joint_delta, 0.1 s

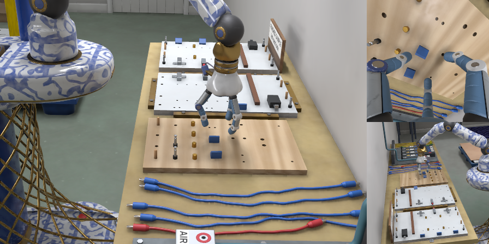R joints 17 53 -18 79 18 52 -40, 550 -259 77, 0 1 -100, 100 1 0, 69, tips 0 -43 146, 37 21 147, -37 21 146. Torso joints 586. Base. Camera 427 -1410 681, 2 88 -47, 100 -1 2

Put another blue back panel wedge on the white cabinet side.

R502510503502502487498495t500504500i497498500m503498500 B500500500
